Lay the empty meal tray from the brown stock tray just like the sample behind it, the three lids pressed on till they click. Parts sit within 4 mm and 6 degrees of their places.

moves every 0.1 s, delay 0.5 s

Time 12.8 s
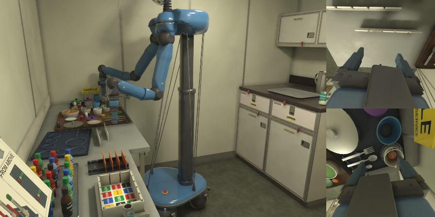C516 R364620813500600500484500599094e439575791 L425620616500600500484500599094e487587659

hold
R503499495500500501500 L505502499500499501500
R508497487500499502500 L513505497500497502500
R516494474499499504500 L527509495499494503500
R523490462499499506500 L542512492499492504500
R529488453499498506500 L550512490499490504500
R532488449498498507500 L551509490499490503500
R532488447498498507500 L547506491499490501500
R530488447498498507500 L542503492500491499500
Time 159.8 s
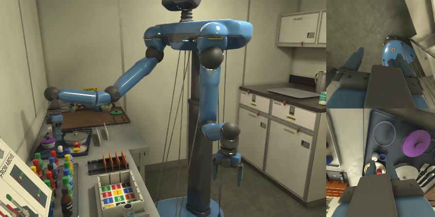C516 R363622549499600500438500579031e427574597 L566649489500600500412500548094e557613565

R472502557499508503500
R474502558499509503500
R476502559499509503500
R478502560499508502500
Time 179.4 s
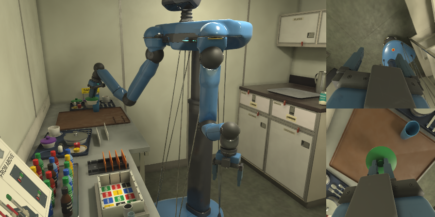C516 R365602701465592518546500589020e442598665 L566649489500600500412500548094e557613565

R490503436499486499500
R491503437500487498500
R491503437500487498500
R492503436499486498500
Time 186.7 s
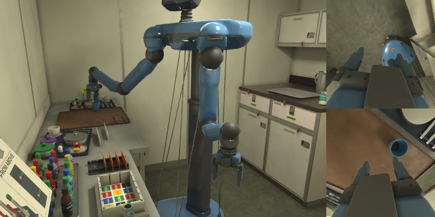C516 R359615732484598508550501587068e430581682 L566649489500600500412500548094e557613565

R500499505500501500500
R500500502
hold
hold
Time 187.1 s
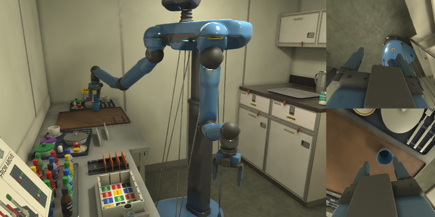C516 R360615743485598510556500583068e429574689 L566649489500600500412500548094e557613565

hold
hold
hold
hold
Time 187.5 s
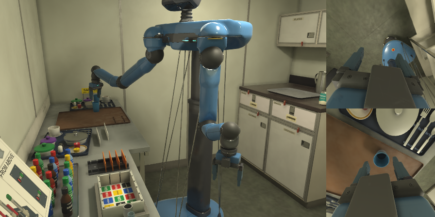C516 R360614747486599510558500581068e429572691 L566649489500600500412500548094e557613565

hold
R501507499
R501514499
R501521499
R500523500
R500520500
R500514500
R500508500
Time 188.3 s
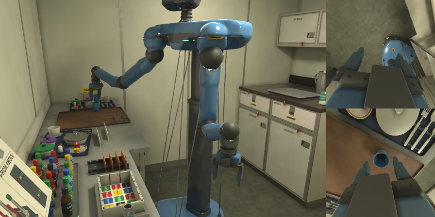C516 R361617747486599510558500581068e429573690 L566649489500600500412500548094e557613565

R500503500
hold
R500500500501500500482
hold
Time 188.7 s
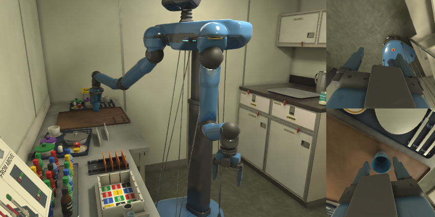C516 R361626746486599510558500581068e430575690 L566649489500600500412500548094e557613565

R500500500500500500500
hold
hold
hold
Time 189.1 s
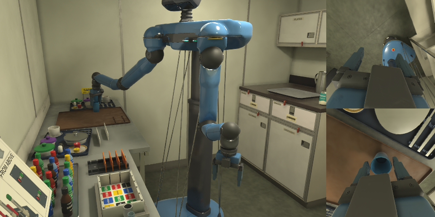C516 R360627747486599510558500581068e430575689 L566649489500600500412500548094e557613565

R500500500500500500494
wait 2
R499491497
R497484490500498500500
R491484472500494500500
R485489454500491500500
R482491443500489500500
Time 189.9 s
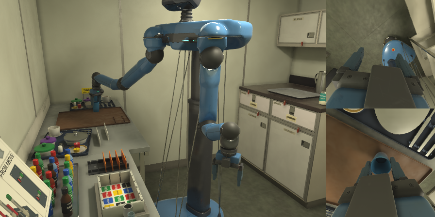C516 R360627747486598510558500581054e430575689 L566649489500600500412500548094e557613565

R481491439500489500500
R482491439500488499500
R483492439499488499500
R484492439499488500500
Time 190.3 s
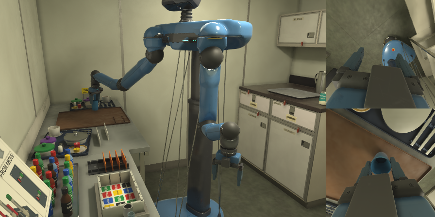C516 R359623743485598510556500583054e429577686 L566649489500600500412500548094e557613565

R485492438499488500500
R487492438500488500500
R487491437500488500500
R488491437499488500500
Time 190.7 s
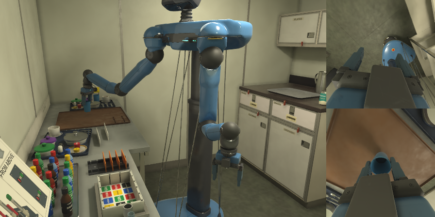C516 R350618715484598508540499592054e427583674 L566649489500600500412500548094e557613565

R490491437499488500500
R492492438500488500500
R493491437500488500500
R493491437499489500500
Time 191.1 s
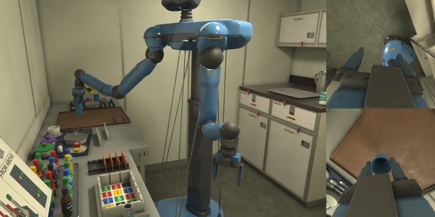C516 R343615688483598504522500597054e424585662 L566649489500600500412500548094e557613565

R494491437499489500500
R497492436500488500500
R499492436500488500500
R499491437500488500500
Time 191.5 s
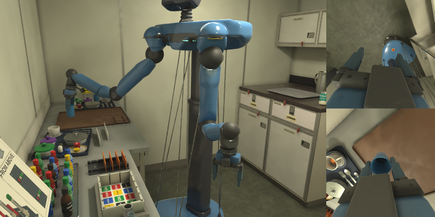C516 R339612664483599501506500600054e421585650 L566649489500600500412500548094e557613565

R500492437499488500500
R502496437499488500500
R503502441500489501500
R502513453500491501500
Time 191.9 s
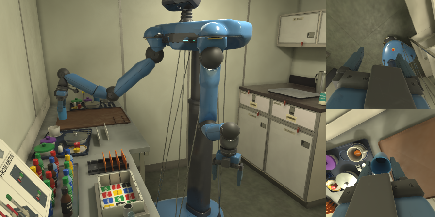C516 R336608632483599498486500599054e419582638 L566649489500600500412500548094e557613565

R502525466499494500500
R501528481499497500500
R500525492
R500519498500499500500
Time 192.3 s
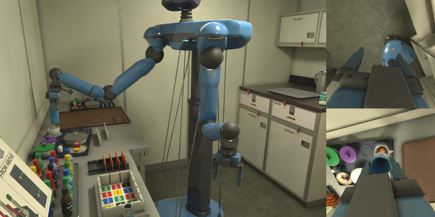C516 R335605604484599495468500595054e417578625 L566649489500600500412500548094e557613565

R501513499
R501507499
R501503500
hold
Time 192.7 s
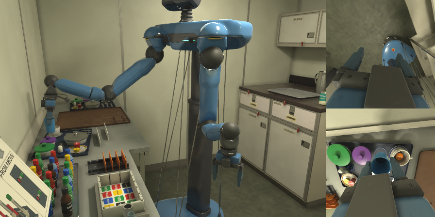C516 R336614588484599493459500591054e418577618 L566649489500600500412500548094e557613565

hold
hold
R500500500
R499503500
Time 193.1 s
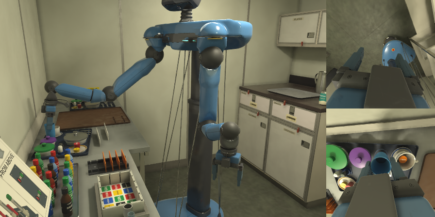C516 R336621587484599493458500591054e419578618 L566649489500600500412500548094e557613565

R499509500
R499513501
R500513501
R500509501
R501504500
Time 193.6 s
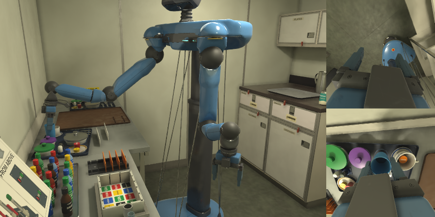C516 R336621587484599493459500591054e419578618 L566649489500600500412500548094e557613565

R501501500500500500510
R500500500
hold
R500500500
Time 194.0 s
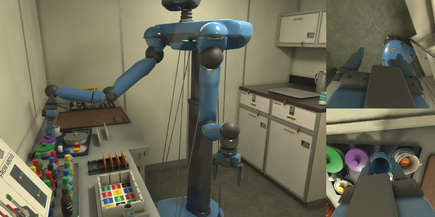C516 R336626587484599493459500591054e420579618 L566649489500600500412500548094e557613565

hold
hold
hold
hold
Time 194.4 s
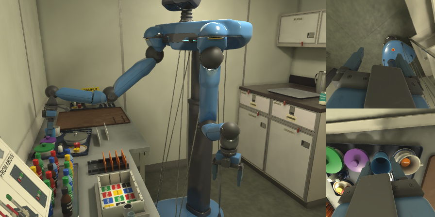C516 R336627587484599493459500591060e420579618 L566649489500600500412500548094e557613565

R500491500
R501481501
R506468505499498502500
R513461511498495503529
R524471521497491505500
R532486529496488507500
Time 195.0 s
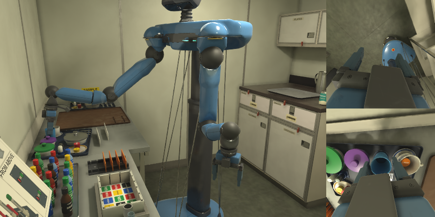C516 R336627587484599493458500591064e420579618 L566649489500600500412500548094e557613565

R538498533494485508500
R542503536493484509500
R542506535493484508500
R540506532493485507500
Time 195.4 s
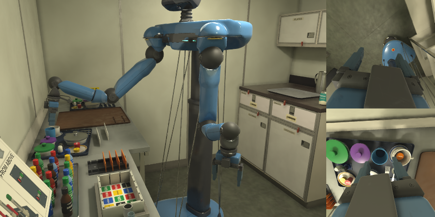C516 R339613590481598490454500589065e421581619 L566649489500600500412500548094e557613565

R534505527494487506500
R527504522495490505500
R520503516496493503500
R514503511497495501500
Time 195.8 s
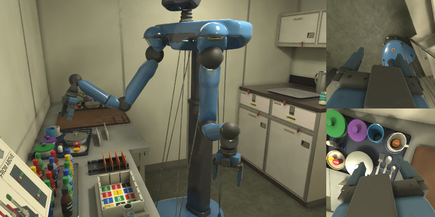C516 R357612605472593476435500576093e437598631 L566649489500600500412500548094e557613565

R508502506499496501500
R504501503
hold
hold
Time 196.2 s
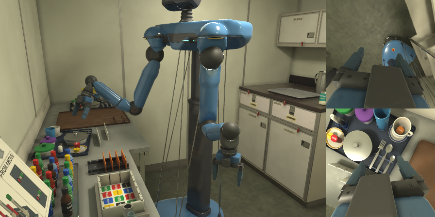C516 R370614616469588463423499564093e453607640 L566649489500600500412500548094e557613565

hold
hold
hold
R500500501499500500500
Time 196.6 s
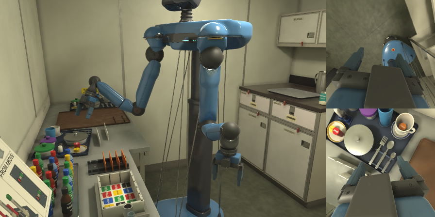C516 R373614618469587461420499560093e458608641 L566649489500600500412500548094e557613565

hold
hold
hold
hold
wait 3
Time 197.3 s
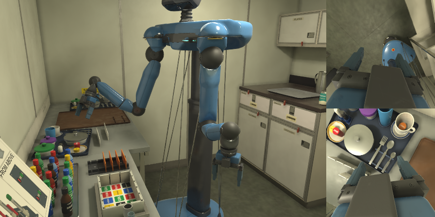C516 R373615618469586460420500560093e458608642 L566649489500600500412500548094e557613565

hold
hold
hold
hold
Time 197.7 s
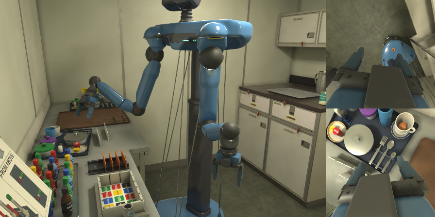C516 R373615618469586460420500560093e458608642 L566649489500600500412500548094e557613565

hold
hold
hold
hold
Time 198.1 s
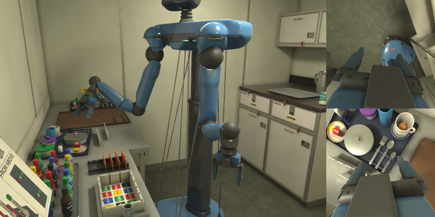C516 R373615618469586460420500560093e458608642 L566649489500600500412500548094e557613565

done
